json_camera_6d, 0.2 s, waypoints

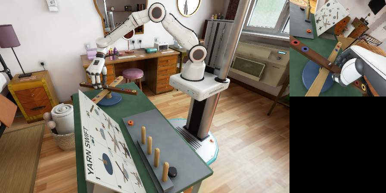R -303 -73 1010, 2 85 52, -29 50 -81, 26, tips 22 42 176, 34 89 178, 9 89 178, -15 61 79, -31 60 72. Base. Camera 577, 0 -85 -53
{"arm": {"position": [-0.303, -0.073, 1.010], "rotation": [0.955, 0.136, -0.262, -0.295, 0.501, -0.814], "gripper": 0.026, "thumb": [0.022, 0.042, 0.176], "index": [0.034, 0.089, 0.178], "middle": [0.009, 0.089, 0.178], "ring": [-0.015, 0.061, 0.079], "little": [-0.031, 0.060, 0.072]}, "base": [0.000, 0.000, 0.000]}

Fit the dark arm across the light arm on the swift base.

{"arm": {"position": [-0.304, -0.072, 1.011], "rotation": [0.956, 0.133, -0.263, -0.294, 0.502, -0.813], "gripper": 0.011, "thumb": [0.025, 0.075, 0.164], "index": [0.031, 0.072, 0.172], "middle": [0.008, 0.073, 0.171], "ring": [-0.015, 0.062, 0.079], "little": [-0.031, 0.060, 0.072]}, "base": [0.000, 0.000, 0.000]}
